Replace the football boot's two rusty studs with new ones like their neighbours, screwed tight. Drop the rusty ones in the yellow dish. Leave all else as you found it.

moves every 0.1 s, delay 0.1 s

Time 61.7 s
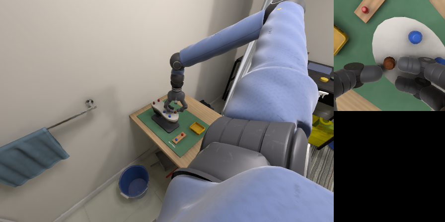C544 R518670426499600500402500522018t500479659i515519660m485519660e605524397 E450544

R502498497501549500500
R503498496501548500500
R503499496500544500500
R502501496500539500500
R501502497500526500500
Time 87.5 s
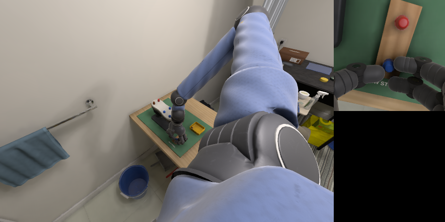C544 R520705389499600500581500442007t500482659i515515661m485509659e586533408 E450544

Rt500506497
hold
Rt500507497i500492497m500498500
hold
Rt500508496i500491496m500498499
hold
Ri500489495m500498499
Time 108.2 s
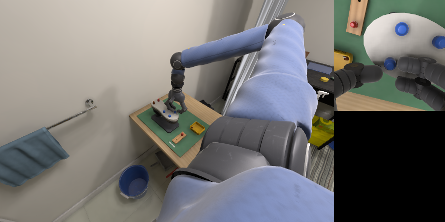C544 R519670426500600500412500548018t500479658i515520661m485519660e611535396 E450544

R497499499500452500500
R497498499500451501500
R497498498500451501500
R497498497501451500500
R497498496501450500500
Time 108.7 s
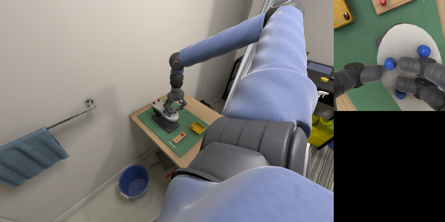C544 R517670426500600500408499460018t500479658i515520661m485519660e606526397 E450544

R498498496500450500500
R499498495500450500500
R499498495500450500500
R499498495500451500500
R500498496500451500500
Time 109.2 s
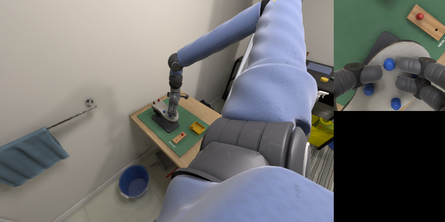C544 R516670424500600500480500402018t500479658i515520661m485519660e599516398 E450544

R501498496500450500500
R501498496500450501500
R502498496500451501500
R503498496500451500500
R503498496501451500500
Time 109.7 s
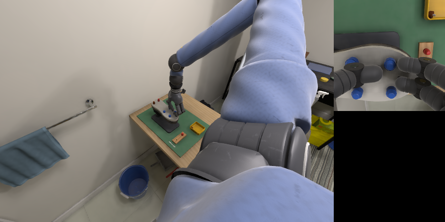C544 R517670423500600500568500426018t500479658i515520661m485519660e592507398 E450544

R503499496500452500500
R503498498500452500500
R503498499500452500500e484486501
R503498499500452500500
R504499499500452500500
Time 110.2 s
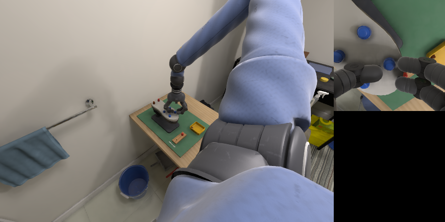C544 R518670422500600500600500509018t500479658i515520661m485519660e584498398 E450544

R503499500500453500500e484487500
R503499501500455501500
R502500501500460500500
R502501500500471500500
R500500499500486500500
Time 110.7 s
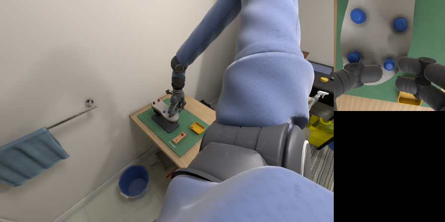C544 R520670423500600500558500581018t500479658i515520661m485519660e574491398 E450544

hold
hold
Rt500503500i500496499m500497500
R500498499501501501500t500505500i500494499m500495500
hold
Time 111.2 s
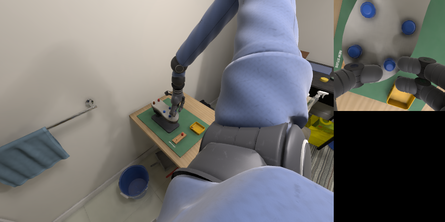C544 R520671423500600500547500588016t500480658i515519660m485519660e573490398 E450544

R500498498500501500500t500500501i500495500m500495500
Rt500498500i500501500m500495500
R500499499500502500500m500495500
R500499498500504500500i500501500m500495500
R500499498500508500500m500495500
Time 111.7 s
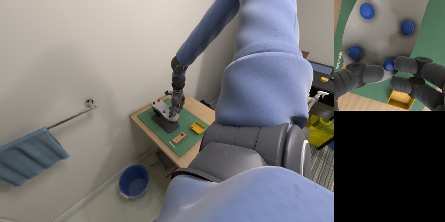C544 R520671423499600500549500587010t500481659i515516660m485511660e574490398 E450544

R499498497500517500500t500505498i500496499m500498499
R499498497500526500500t500504500i500496500m500498500e508510502
R498498497500537500500t500506500i500498500
R498499497500545500500t500502499i500497498m500499499
R497499497500549500500t500506496i500493496m500495497
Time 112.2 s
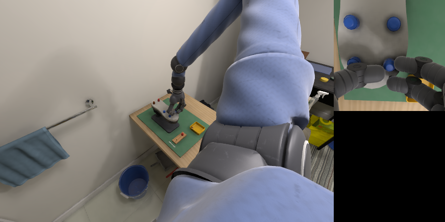C544 R519670423499600500580500560006t500483659i515516661m485507660e578493398 E450544

R497499498500550500500t500510493i500490494m500492495
R497499499500550500500t500511493i500489494
R497499499500550500500t500512493i500488494m500494498e514519503
R497499500500549500500i500487494
R498499500500549500500t500513493
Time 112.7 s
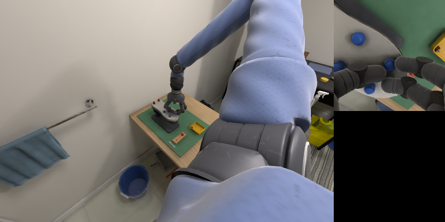C544 R518671422499600500596501471001t500484659i515516661m485499655e588503398 E450544

R498499500500550500500i500486493
R499499501500550500500
R499499501500550500500
R499499501500550500500
R500499501500549501500
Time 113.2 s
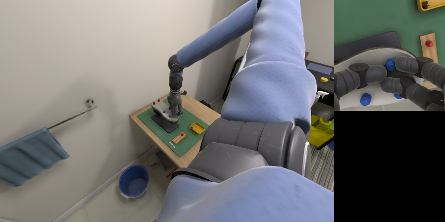C544 R516671424500600500532500405000t500485659i515517661m485498656e596513399 E450544

R500499501500549501500
R501499501500550500500
R501499500500550500500
R501499500500549500500
R502499500500550500500
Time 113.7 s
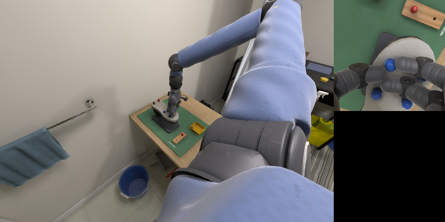C544 R517671425500600500442500418000t500485659i515517661m485498656e603523398 E450544

R502499500500550500500
R502499499500550500500
R502499499500549500500
R502499498500548500500
R502499498500548500500
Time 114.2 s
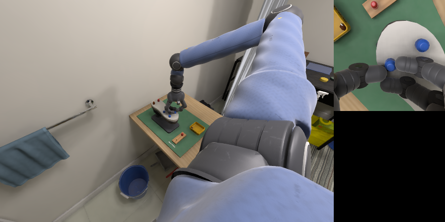C544 R518671426500600500401500490000t500485659i515517661m485498656e609532397 E450544

R502499498501548500500
R502499497501548500500
R502499497500548500500
R501499497500547500500
R501499497500546500500
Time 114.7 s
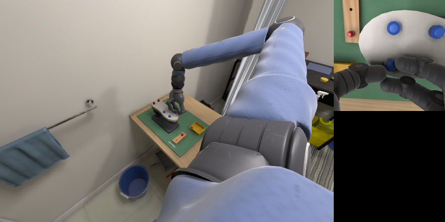C544 R520671425500600500438500578000t500485659i515517661m485498656e613540395 E450544

R500499497500540500500
R500499498500531500500
R500499499500517500500
hold
R500499500501501500500
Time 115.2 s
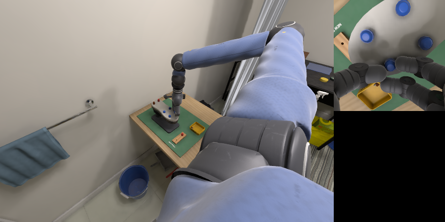C544 R520671424500600500497500600000t500485659i515517661m485498656e615543395 E450544

hold
hold
R500499500500499500500t500509495i500489495
Rt500503499i500497499m500499500
Rt500499500i500501500m500501500
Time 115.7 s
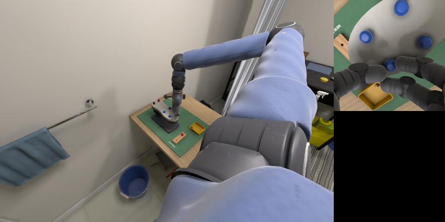C544 R520671424500600500498500600000t500485659i515517661m485498656e615543395 E450544

Rt500498500i500503500m500503500
Rt500496500i500504500m500504500
Rt500495500i500505500m500506501
Rt500495499i500504499m500516502
Rt500498499i500500499m500516503
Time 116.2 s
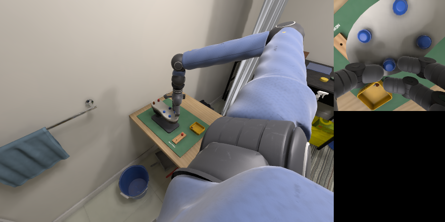C544 R520671424500600500498500600010t500480659i515521661m485504657e615543394 E450544

Ri500498499
Rm500506502
Rm500503501
hold
R500498498500497500500
R500496499500484500500
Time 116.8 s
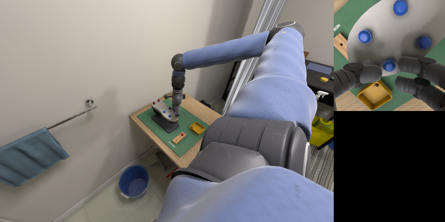C544 R520671424500600500497500600018t500479658i515520660m485519660e615543394 E450544

R500494500500471500500e502503499
R500496501500463500500e495489502
R499498501500459500500e490476504
R498497502501457500500
R498498500500455500500
